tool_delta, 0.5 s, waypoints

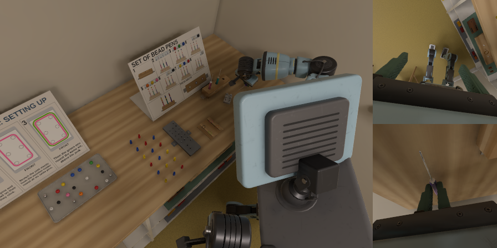R 406 920 885, 35 87 34, -69 0 73, 11. L 123 697 73, 0 100 0, 10 0 100, 110. Base. Camera 1741, 7 83 55, 100 -8 0

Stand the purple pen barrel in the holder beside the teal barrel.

R506538456500568499489 L500500500 B500500500
